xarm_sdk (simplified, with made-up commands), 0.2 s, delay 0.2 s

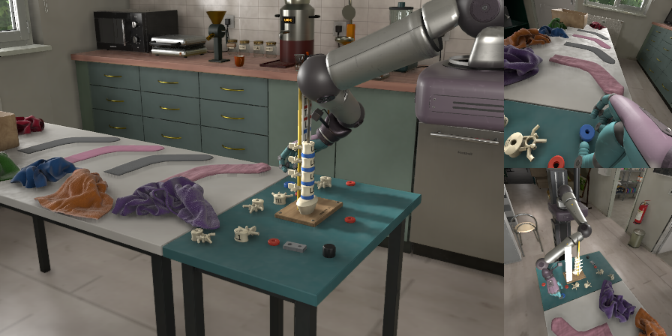R 555 -248 35, 13 43 -89, 95 -30 0, 27, tips 16 18 107, 16 76 108, 7 43 74, -10 40 66, -22 39 60. Base. Camera -64 1127 561, 45 -83 -32, -88 -47 -1
arm.set_servo_cartesian([554.8, -247.9, 34.8, -179.8, -27.1, 72.4])
arm.set_gripper_position(237)
arm.move_thumb(16.5, 17.7, 106.9)
arm.move_index(16.1, 75.8, 107.7)
arm.move_middle(6.5, 43.2, 73.8)
arm.move_ring(-9.8, 40.4, 65.8)
arm.move_little(-21.5, 38.9, 59.6)
base.move(0.0, 0.0, 0.0)

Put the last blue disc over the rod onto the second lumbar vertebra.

arm.set_servo_cartesian([559.0, -248.1, 28.5, -179.8, -27.1, 72.4])
arm.set_gripper_position(235)
arm.move_thumb(16.4, 17.9, 106.9)
arm.move_index(16.0, 75.7, 107.7)
arm.move_middle(6.5, 43.5, 73.2)
arm.move_ring(-9.8, 40.5, 66.0)
arm.move_little(-20.8, 39.5, 59.1)
base.move(-0.1, 0.0, 0.0)
